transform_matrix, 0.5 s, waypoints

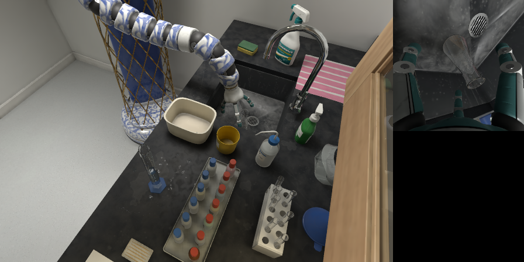R 748 350 839, 29 23 -93, 71 60 37, 142, tips 0 -82 146, 71 41 147, -71 41 147. Camera 1324 -68 1656, -54 20 -82, 33 94 1
matrix: -0.644 0.706 0.294 0.748 0.765 0.601 0.231 0.350 -0.014 0.373 -0.928 0.839; gripper: 0.142; thumb: 0.000 -0.082 0.146; index: 0.071 0.041 0.147; middle: -0.071 0.041 0.147

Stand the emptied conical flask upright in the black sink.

matrix: -0.649 0.699 0.300 0.734 0.760 0.611 0.222 0.337 -0.028 0.372 -0.928 0.968; index: 0.070 0.041 0.147
